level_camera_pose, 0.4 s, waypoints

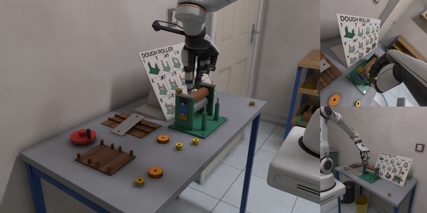R 114 303 955, -2 100 -2, 38 2 93, 14, tips 23 48 176, 34 84 178, 8 83 177, -15 61 79, -31 59 72. Base. Camera 496, 0 38 93, 100 -1 0
R529576489498600498538502593014t500500500i500500500m500500500r500500500l500500500 B500500500

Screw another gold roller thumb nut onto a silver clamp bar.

R528578489499600503538498593000t497515495i498492497m500492497l501499501
